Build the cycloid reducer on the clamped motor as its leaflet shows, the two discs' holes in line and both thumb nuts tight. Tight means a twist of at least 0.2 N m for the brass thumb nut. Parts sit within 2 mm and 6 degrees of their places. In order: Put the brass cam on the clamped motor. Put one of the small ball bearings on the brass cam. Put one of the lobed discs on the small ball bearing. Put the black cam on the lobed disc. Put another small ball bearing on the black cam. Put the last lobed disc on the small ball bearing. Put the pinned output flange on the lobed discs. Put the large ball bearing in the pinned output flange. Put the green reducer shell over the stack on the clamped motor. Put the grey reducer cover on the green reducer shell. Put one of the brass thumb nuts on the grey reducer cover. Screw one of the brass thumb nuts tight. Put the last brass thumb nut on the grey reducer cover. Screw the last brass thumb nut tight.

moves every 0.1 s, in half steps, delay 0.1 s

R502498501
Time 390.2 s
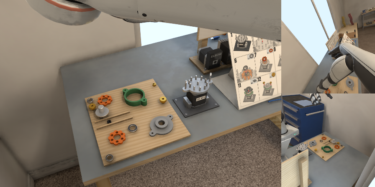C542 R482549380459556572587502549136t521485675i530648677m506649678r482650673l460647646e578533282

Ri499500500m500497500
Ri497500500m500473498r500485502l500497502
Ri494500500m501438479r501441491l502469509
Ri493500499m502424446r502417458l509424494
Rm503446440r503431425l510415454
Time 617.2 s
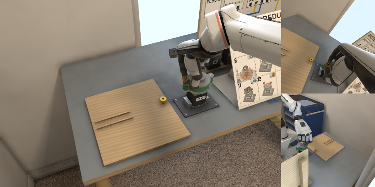C542 R529630404499600499484501599007t524546654i526586655m509562591r486558581l469559573e576549277

R499498497501550498500i500497499m500502498r500502499
R496498498501560498500r499502499
R496498498501570498500
R498498499501568498500t501504499
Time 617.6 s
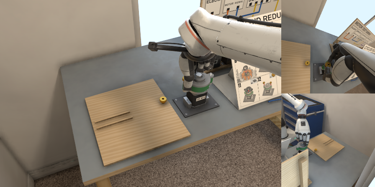C542 R529630403499600500526500596008t524546654i525587656m509564589r486560580l469559572e576549280

R497498501499546497500t500501500i500499500r501500500
R499498502499514497500t500499500i500501500r501499500
R499498502499474497500i500502500
R499498502499442497500t501499500i500502500
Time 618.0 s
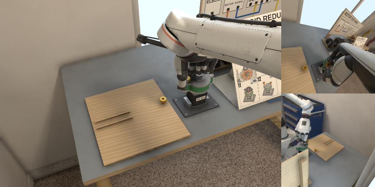C542 R528630403500600501548500588010t523544655i525588656m509564589r486560580l469559572e572548286

R501500503498430499500t501498500i500503500
R502498501500434500500
R502496501501448503500t501498499
R502498501501452503500
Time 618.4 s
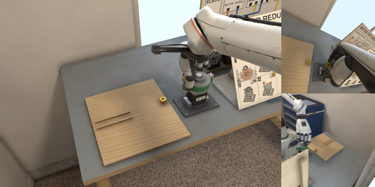C542 R528630404501600499502501600014t524542655i525591656m509564589r487560580l469559572e576549279

R502498501501454503500t500499500m500499506r500498503l501497503
R502498501501454503500m500497510r499498509l501497508
R501498503501454503500m499498512r499499507l500498506
R499500502500454500500i499501500m499500509r500499504
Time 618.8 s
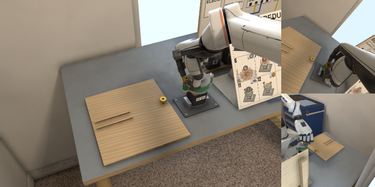C542 R528630404501600500467501594014t524541654i525591656m509561597r486557586l470556577e576549277

R500500500500454500500m500501506r500500503l500500502
R500500500499454502500l501500502
R499498502498452504500m500500502r500500503l501500502
R499500502499446502500r500500503l501500502
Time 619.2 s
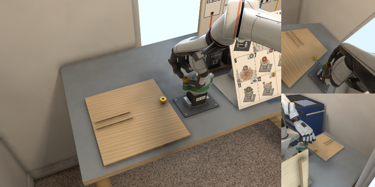C542 R528630405501600500436501577015t524541654i524592656m509562604r486557590l469556580e574548281

R498500499499440502500r500500503l500500502
R498500499497440501500r500500503l500500503
R497500501497448501500t500504500i500496500
R500500500497470501500t500505500
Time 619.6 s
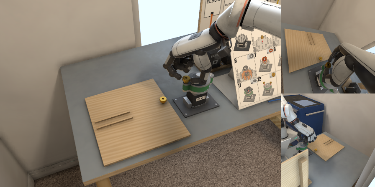C542 R527630405501600501410500543014t524541654i524592656m509561605r486557593l469556583e572549292

R501500498497498501500i500495500
R501498498497532501500t500502499i500498499r500500499
R501498498499556502500t501509496i501491496m500500496r500500496l501500497
R502498496501564503500t502517492i503484492m500500495l501501496
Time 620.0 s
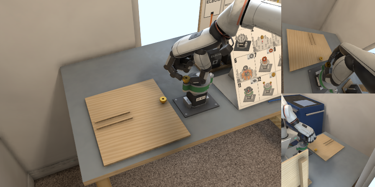C542 R528630405500600500416500555008t523545654i525587655m509561604r486557593l470556583e573549290

R502498496502558501500t503519491i503484491m500500495r500500496
R500496496503554499500t504520492i503483492m500500495r500500496l501501497
R498496495503548499500t504517494i503486494m500500496r500500496l501501497
R498496495502548501500t504515495i502487495m500500496r500501496l500501497
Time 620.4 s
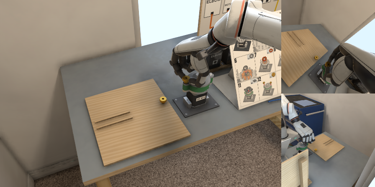C542 R528630405500600499441500581005t522547653i525585655m509561597r486557588l470557579e574548283

R498496495500548500500t504512495i502490496m500500496r500501496l500501497
R497498497501546498500t504509496i501493497m500500496r499501496l500501497
R497498497501546498500t504506498i501495498m500500496r499501496l500501497
R497498497501546498500t503504499i500497499m500501497r499501497l500501497
